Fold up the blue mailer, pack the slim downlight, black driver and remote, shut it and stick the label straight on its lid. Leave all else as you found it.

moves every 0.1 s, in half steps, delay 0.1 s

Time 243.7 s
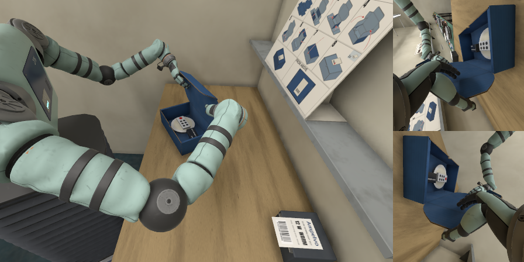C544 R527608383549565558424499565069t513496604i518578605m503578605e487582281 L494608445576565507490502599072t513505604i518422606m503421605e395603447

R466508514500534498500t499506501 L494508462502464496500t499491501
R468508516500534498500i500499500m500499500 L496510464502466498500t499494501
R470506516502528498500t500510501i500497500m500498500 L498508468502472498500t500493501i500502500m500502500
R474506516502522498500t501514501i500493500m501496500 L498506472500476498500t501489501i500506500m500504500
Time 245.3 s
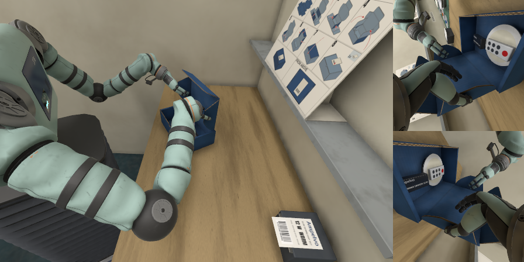C544 R514611388569562537453500588045t513509604i517566605m504567605e482590282 L491611431569562536454500589046t513492604i518435605m503432605e388616432

R500498496t501522496i500489498m500494499 L496496504t502478495i500511497m500506498
R500496496t501515496i500494498 L496496502t501484496i500506498m500503499
R500496496t501512496i500496498 L496496502t501488496i500504498m500503499
R498496496t500505499i500499500 L496496504t500494498i499500500m500501500
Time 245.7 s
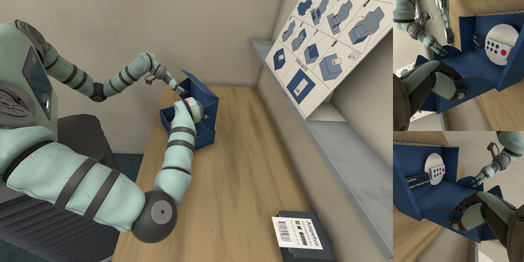C544 R514611387569562537453500588018t514527602i517553603m504561604e483590281 L491611432569562536454500589018t514473602i518447603m503439604e388616432

R498496494t500505499 L494496504t500495498i500501500
R500496494t500502500i500501501 L494496504t500498500i500499501m500499501
R500496496t500504499i500499500 Lt500496499i500501500m501500500
R500498496t500506498i500498499m500499500 L496498502t500494499i500502500m500501500
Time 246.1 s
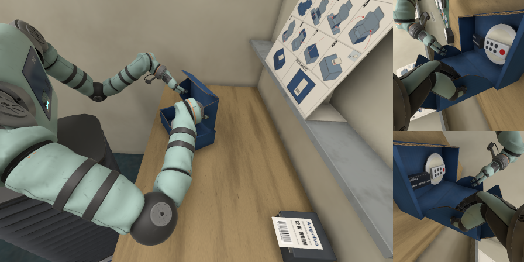C544 R515611386569562537453500588014t514530602i517553603m504561604e483589280 L490611433569562536454500589014t514470601i517448603m503440604e387616433

R500498496t501516494i500489497m500491499 L496498504t501485494i500511497m500510498
R500496496i500488497m500489498 L496496504t501486495i500512497m500511499
R498496496m500490498 L496496504t501488495m500510498
R498496496t501512495i499490497m500493499 L496496502t501488495i499510497m500506499
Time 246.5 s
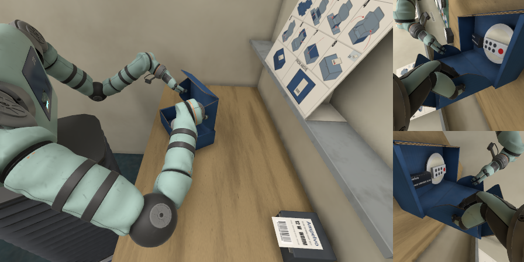C544 R515611385569562537453500588002t515536600i518548602m504554603e483589279 L490611434569562536454500589002t514464600i518453602m504447603e387616434

Rt501513494i499490496m500495499 Lt501487494i499511496m500505499
Rt501514494i499489496m500496500 Lt501486494
Rt501516493i500488495m500496499 L498498500t501485494i499512495m500503500
Li499513495m500503500
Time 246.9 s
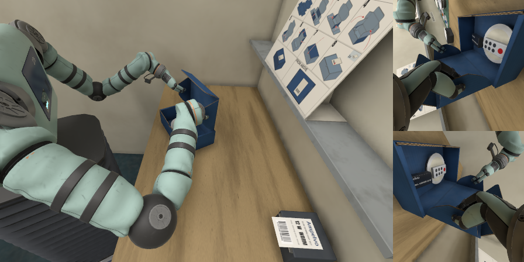C544 R516611385569562537453500588000t514536601i517546603m504547603e482589278 L489611434569562536454500589000t514464601i517454603m504453602e387616434

R496498498500502498500t502517492i499487495m500496499 L498498500502498498500t502484493
R490504494504500490500t502518492m500495499 L490504496506498490500t502483492i501515494m500504499
R482510492510500482500 L482510490508500482500m500505499
R478514490512500478500t502519491i499486494 L478514488510500478500t503482491
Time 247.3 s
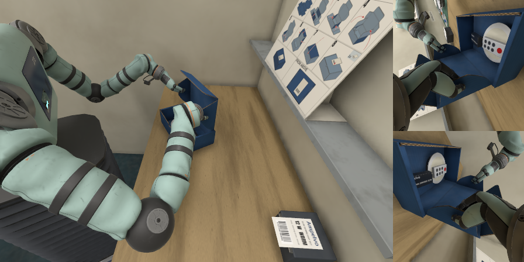C544 R514611384572558538453500588000t514536602i517546604m503546603e481590277 L488612434572558538453500588000t513464602i515454604m503454603e384617432

R480516490512500478500 L480514490512500478500
R480516490512500478500 L480514490514500478500
R482516490512502478500 L480518490512500478500e456520466
R482518492512502478500 L482518490512500478500
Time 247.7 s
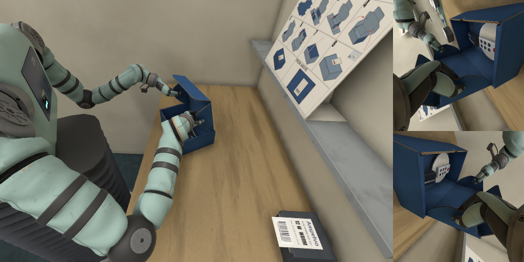C544 R510615382580541543453500588000t512536602i514546604m503546604e472600273 L484615432581541543453500588000t513465602i515455604m503455604e374622427

R484520492512500476500 L484520492512500478500
R484522492512500476500 L484522492512500478500
R484522492512500478500 L484522492512500478500
R488522494512500478500 L486522492512500478500
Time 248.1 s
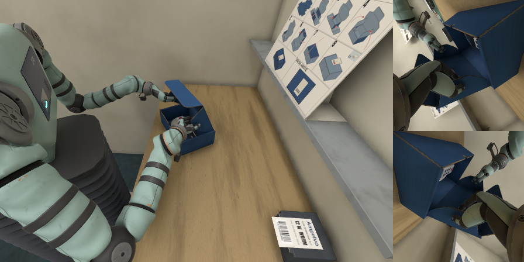C544 R507619380586523546453500588000t512536602i514546604m503546604e461609271 L481618430586523545453500588000t513465602i515455604m503455604e365625422

R488522496510502480500 L488522494512500480500
R492514496506502486500 L492514498508500488500
L496504500
hold
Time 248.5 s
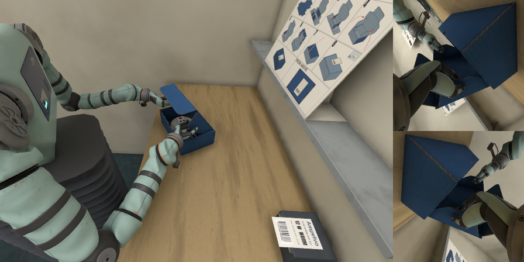C544 R505622379588510546453500588000t512536602i514546604m503546604e451616271 L479622429588510547453500588000t513465602i515455604m503455604e358624424

hold
Lt502485494i502512495m501503499
Lt501495498i501504498m500501499
Lt500501500i499500500m500499500
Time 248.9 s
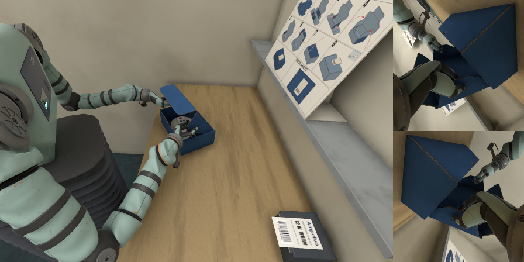C544 R505622379588509546453500588000t512536602i514546604m503546604e451616271 L479622429588510546453500588000t513465602i516455604m503455604e358624424

Rt504519490i503485493 Li499499500
Lt500501499i499498500m500498500
Lt500501500i499497500m500497500
Lt500505500i499493500m500493500
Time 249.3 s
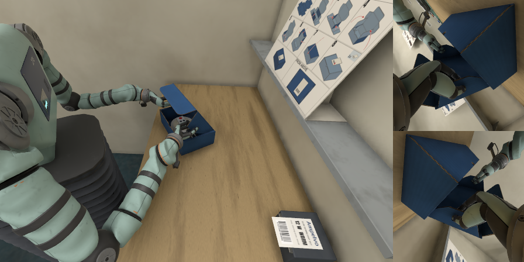C544 R505622379588509546453500588000t512536602i514546604m503546604e451616271 L479622429588510546453500588003t512468602i515453604m503453603e358624424

Lt501514501i501487501m500487501
Lt501521501i502485501m500486501
Lt501520501i502488501m500488501
Lt500508501i502493500m500493501
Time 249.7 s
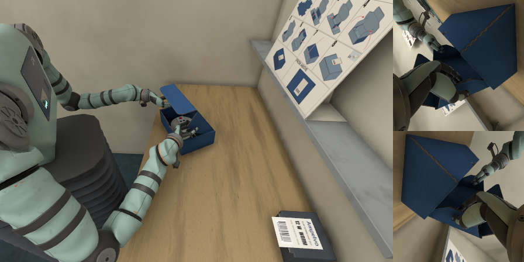C544 R505622379588509546453500588000t512536602i514546604m503546604e451616271 L479622429588510546453500588032t513484604i516439605m503440604e358624424

Lt500500501
Li501499500
Lt500497500
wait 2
L478498490500500498500e478502488
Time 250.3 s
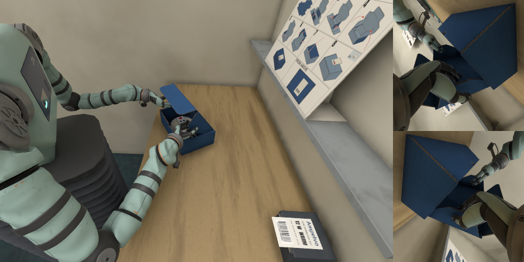C544 R505622379588509546453500588000t512536602i514546604m503546604e451616271 L479622429588510546453500588040t513487605i517435605m503435605e358624424

L456498480502500496500e456502480
L450498476502500496500e450500484
L452496480502500496500t500501500i500499500m500499500e450498490
L454494492500502498500e454494498
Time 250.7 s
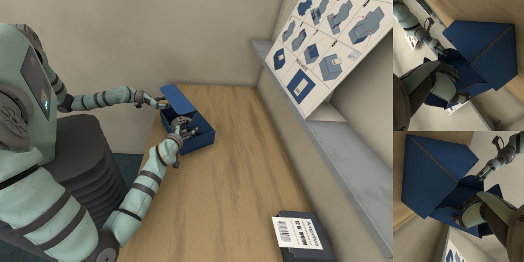C544 R505622379588509546453500588000t512536602i514546604m503546604e451616271 L472622425588508547453500588040t513487604i518435605m503435605e351625421

L458492508498502504500t500503500i500497500m500497500e460490506
L464486534494500510500t500503500i500497500m500497500
L468482554492500514500
L470480560490500518500t500504500i500496500m500496500
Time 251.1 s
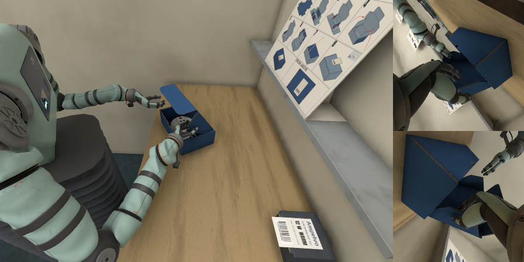C544 R505622379588509546453500588000t512536602i514546604m503546604e451616271 L462621428588512546454500589044t513489604i518432605m503432605e342623422

L474478556488498518500t500503500i500498500m500498500e490482540
L484474538482496516500t500504500i500497500m500497500e502492522
L494472518474494516500t500502500
Rt505519490i502484492m500497499 L502472504470490514500t500503500i500498500m500497500
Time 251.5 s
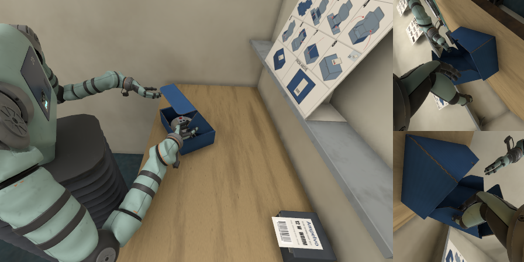C544 R505622379588509546453500588000t512536602i514546604m503546604e451616271 L457617439585528545453503588051t513492604i518429605m503429605e340619431

L506470496470490514500i500498500
Ri501485493 L508468494468490514500
Ri498488495 L508470496468490514500t500502500i500498500m500498500
L508470496468490514500e538504508
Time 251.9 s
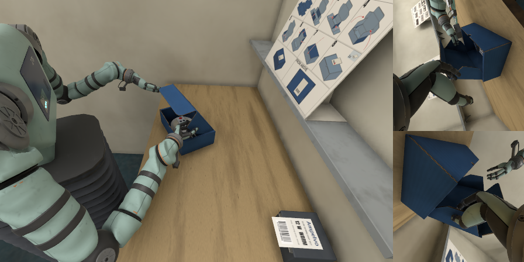C544 R505622379588509546453500588000t514536602i520545604m503546604e451616271 L458611439577548541445517582056t513495604i518427605m503427605e346620432

L508470496466490514500t500502500i500498500e540502510
L508470496466490514500
Ri498487493 L508470496468490514500m500499500
L506470496468490514500t500501500i500499500
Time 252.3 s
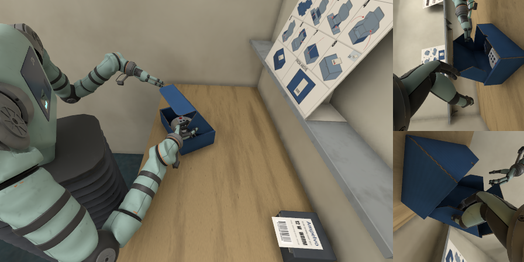C544 R505622379588509546453500588000t514536602i518546605m503547604e451616271 L459606438568565532437531571059t513496604i518425605m503425605e355620435

Ri500486493 L506470496468490514500t500501500i500499500m500498500
Ri502484492m501496498 L508470498468490514500t500501500i500499500
Ri501485493 L508470496468490514500t500502500i500498500e534486522
Ri497489495 L506470496468490514500i500499500e532484520
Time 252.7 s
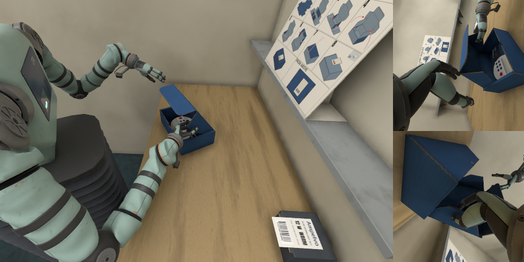C544 R505622379588509546453500589000t514536602i520545604m503546604e451616271 L461600437558579520428539557061t513497604i518424605m503424605e362617441

Ri498487494 L506472498468490514500t500502500i500498500m501499500
Ri500485493 L506472498468490514500i500499500
L508472496468490512500i500499500m500498500
Ri499486494 L510474492470488512500t500501500
